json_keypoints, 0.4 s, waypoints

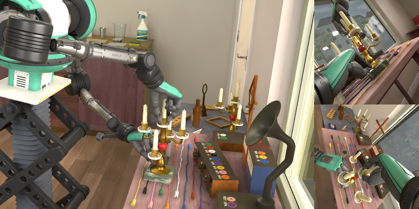R 478 -112 272, 0 0 -100, 67 75 0, 13, tips 15 33 124, 24 61 125, 6 61 125, -10 40 59, -21 40 54. L 450 -78 105, 63 -44 -64, -53 36 -77, 0, tips 15 -43 123, 24 -49 125, 5 -50 125, -10 -42 60, -22 -41 54. Base. Camera 657 -1238 703, -17 93 -32, 98 20 6
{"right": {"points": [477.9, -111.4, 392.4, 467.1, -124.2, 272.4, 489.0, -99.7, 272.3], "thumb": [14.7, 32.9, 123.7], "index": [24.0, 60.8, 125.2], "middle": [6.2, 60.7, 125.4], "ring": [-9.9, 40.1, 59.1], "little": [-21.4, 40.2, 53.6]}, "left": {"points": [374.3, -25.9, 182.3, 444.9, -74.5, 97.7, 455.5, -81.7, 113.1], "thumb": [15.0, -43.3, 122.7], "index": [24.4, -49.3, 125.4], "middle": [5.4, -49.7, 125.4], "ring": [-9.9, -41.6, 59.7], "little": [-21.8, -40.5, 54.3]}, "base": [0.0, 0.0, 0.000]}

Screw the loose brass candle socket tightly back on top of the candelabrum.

{"right": {"points": [478.2, -109.8, 391.8, 468.0, -111.6, 271.9, 487.8, -109.1, 271.8], "thumb": [16.6, 44.4, 120.1], "index": [22.7, 54.6, 123.3], "middle": [5.5, 53.8, 122.5], "ring": [-9.9, 41.0, 57.7], "little": [-21.4, 41.2, 51.6]}, "left": {"points": [374.2, -26.0, 181.9, 444.7, -74.7, 97.3, 455.3, -81.9, 112.6], "thumb": [14.9, -42.2, 122.7], "index": [24.4, -49.6, 125.4], "middle": [5.4, -49.0, 125.1], "ring": [-9.9, -41.5, 59.5], "little": [-21.1, -40.5, 54.0]}, "base": [0.0, -0.1, 0.000]}
